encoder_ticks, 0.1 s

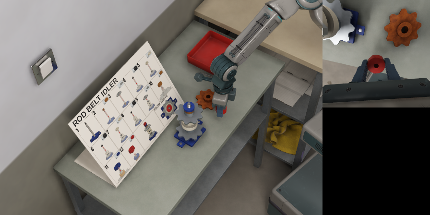R joints -8 50 61 101 -50 61 -126, 400 391 66, 1 1 -100, 55 -83 0, 38. Torso joints 454. Camera -399 1219 1621, 49 -35 -80, -64 -76 -6
1962,2613,2747,3197,1476,2741,613,38,454

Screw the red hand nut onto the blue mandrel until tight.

1948,2599,2773,3135,1512,2808,584,24,454
